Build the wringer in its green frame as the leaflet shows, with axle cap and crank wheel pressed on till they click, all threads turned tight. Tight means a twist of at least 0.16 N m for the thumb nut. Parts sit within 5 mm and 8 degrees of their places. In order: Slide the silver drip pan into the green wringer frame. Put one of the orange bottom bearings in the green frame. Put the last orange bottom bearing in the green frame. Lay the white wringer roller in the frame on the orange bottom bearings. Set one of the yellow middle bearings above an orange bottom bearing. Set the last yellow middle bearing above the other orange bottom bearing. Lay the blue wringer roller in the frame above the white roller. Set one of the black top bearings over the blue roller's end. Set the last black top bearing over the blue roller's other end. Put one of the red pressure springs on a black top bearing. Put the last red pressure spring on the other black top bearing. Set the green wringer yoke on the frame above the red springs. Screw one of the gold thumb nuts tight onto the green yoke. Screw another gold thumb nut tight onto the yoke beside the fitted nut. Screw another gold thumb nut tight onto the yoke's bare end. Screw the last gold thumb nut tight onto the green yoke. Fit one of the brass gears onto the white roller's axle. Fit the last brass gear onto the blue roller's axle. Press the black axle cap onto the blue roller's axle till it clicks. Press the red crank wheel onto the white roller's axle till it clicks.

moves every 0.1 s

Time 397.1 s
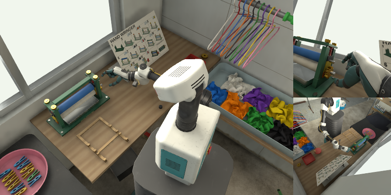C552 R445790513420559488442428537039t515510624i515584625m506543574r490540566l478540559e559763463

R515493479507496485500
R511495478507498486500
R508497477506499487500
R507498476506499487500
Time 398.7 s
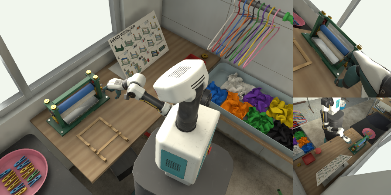C552 R452789485467594510410466527039t515510624i515584625m506543575r490540566l479539560e554779436

hold
R499498499
hold
R499499499
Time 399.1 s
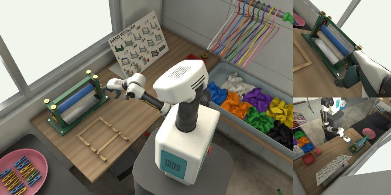C552 R452789484467594510410465527039t515510624i515584625m506543575r490540566l479539560e554779436

hold
hold
hold
B500497494
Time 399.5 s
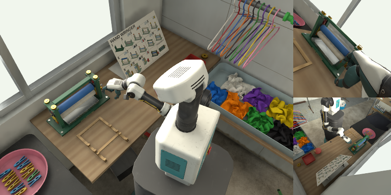C552 R451789484467594510410466527039t515510624i515584625m506543575r490540566l479539560e553779436

B500491482
B499484467
B499478454
R502499500500500500500 B498472443
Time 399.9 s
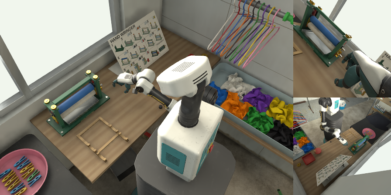C552 R469789500468594513414466537039t515510624i515584625m506543575r490540566l479539560e563779439

B498468434
R501498499 B498466429
B497465427
B497466429
